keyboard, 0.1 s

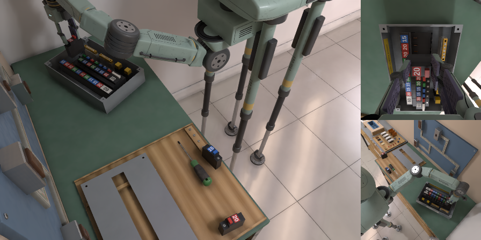R -456 744 983, 0 100 0, 61 0 79, 39. Base. Camera 923, -1 80 60, 100 1 0

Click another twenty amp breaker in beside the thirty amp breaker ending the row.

> f15 x9
